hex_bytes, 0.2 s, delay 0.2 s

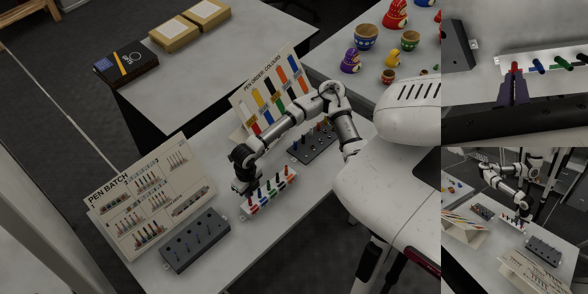R -57 1243 800, 0 100 0, 69 0 73, 5. Base. Camera 1362, -10 77 63, 99 13 0

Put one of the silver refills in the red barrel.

8008007F6800800800CB6800800800
